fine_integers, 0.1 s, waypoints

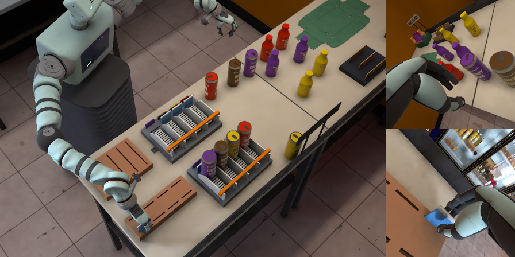R 686 -495 75, 0 0 -100, 95 -30 0, 19, tips 12 24 105, 20 55 105, 6 55 105. L 551 341 213, 0 0 -100, -83 -56 0, 23, tips 13 -22 104, 20 -57 105, 5 -57 105. Base. Camera 1129 -915 1511, -29 49 -82, 86 51 0
68574,-49479,7454,-25324,-18591,4,1893,1212,2373,10482,1981,5532,10545,551,5520,10524,55116,34079,21298,-27708,14737,-40,2277,1262,-2173,10437,2031,-5716,10528,526,-5703,10548,0,0,0

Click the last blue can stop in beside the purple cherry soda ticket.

68526,-49570,7443,-25328,-18582,5,1879,1229,2373,10487,1985,5537,10544,554,5525,10520,55109,34154,21317,-27702,14754,-58,2270,1222,-2092,10392,2034,-5711,10530,455,-5727,10524,-3,-26,12
